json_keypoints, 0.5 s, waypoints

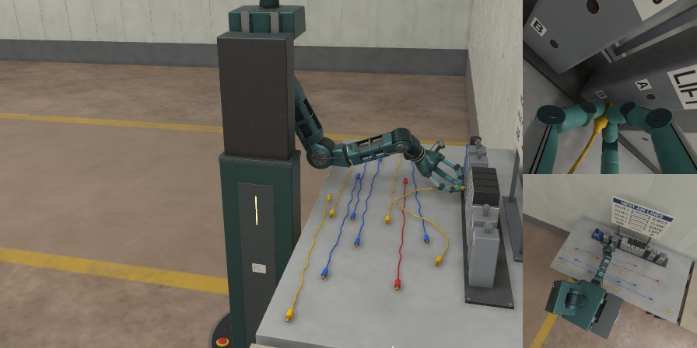R 114 -597 56, -14 -85 -50, -90 -11 43, 7, tips 0 -15 152, 3 2 147, -14 8 152. Base. Camera -1704 -534 874, 87 29 -40, 30 -95 -4
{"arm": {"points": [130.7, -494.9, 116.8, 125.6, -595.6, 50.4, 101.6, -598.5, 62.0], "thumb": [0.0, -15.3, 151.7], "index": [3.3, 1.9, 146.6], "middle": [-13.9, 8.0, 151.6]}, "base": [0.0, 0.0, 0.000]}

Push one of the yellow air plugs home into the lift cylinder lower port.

{"arm": {"points": [130.8, -495.2, 116.4, 132.2, -595.2, 47.0, 95.3, -599.6, 64.8], "thumb": [0.0, -22.7, 151.9], "index": [14.7, 8.7, 149.5], "middle": [-20.6, 12.0, 151.9]}, "base": [0.0, 0.0, 0.001]}
